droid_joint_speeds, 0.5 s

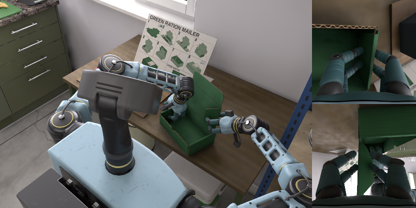R joints 82 34 -94 84 -59 33 47, 572 18 976, 22 79 -57, -95 31 6, 28, tips 19 -24 129, 19 20 129, -19 22 129, -19 -21 129. L joints 97 25 -118 75 -95 77 124, 570 218 895, 11 32 -94, 28 90 34, 4, tips 19 12 129, 19 -8 127, -19 -9 127, -19 11 128. Torso joints 708. Base. Camera -209 -310 1815, 58 46 -68, 63 -77 1

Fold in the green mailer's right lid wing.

[0.00, -0.05, -0.01, -0.03, -0.02, -0.03, 0.00, 0.87, 0.000, 0.016, -0.001, 0.000, -0.016, -0.003, 0.000, -0.016, -0.002, 0.000, 0.015, -0.002, 0.00, 0.00, 0.00, 0.00, 0.00, 0.00, 0.00, 1.00, 0.000, 0.000, 0.000, 0.000, 0.000, 0.000, 0.000, 0.000, 0.000, 0.000, 0.000, 0.000, 0.000, 0.000, 0.000, 0.000]
